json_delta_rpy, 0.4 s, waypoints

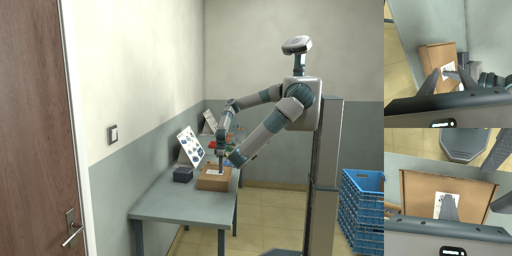R 504 -109 86, 0 0 -100, 0 100 0, 0. L 429 -51 177, 77 -1 -64, 64 0 77, 61. Base. Camera 299 1650 775, 22 -95 -21, -97 -22 -1

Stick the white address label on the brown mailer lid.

{"right": {"position": {"x": 6.4, "y": -26.1, "z": 55.3}, "rotation": {"roll": 0.1, "pitch": 0.1, "yaw": 0.0}, "grip": 0.42}, "left": {"position": {"x": 0.4, "y": 0.0, "z": -0.3}, "rotation": {"roll": -0.1, "pitch": -0.1, "yaw": 0.0}}, "base": {"forward": 0.3, "left": -0.1, "turn_left": 0.0}}
